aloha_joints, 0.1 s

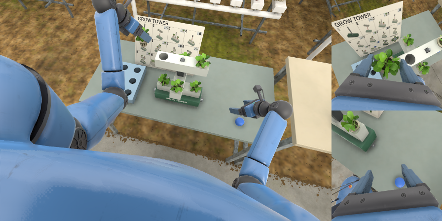R joints 10 10 94 28 -85 124, 575 -191 159, 37 42 -83, 75 -66 0, 80. L joints 23 34 101 28 -110 145, 637 342 389, 49 -26 -83, -48 -88 0, 74. Torso joints 706. Base. Camera 88 22 891, 41 16 -90, 36 -93 0
[0.394, 0.601, 1.770, 0.481, -1.926, 2.524, 0.78, 0.166, 0.179, 1.649, 0.496, -1.492, 2.172, 0.85, 0.706, 0.000, 0.000, 0.000]

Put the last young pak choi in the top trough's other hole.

[0.371, 0.588, 1.796, 0.472, -1.929, 2.544, 0.77, 0.167, 0.179, 1.648, 0.497, -1.492, 2.171, 0.85, 0.706, 0.000, 0.000, 0.000]
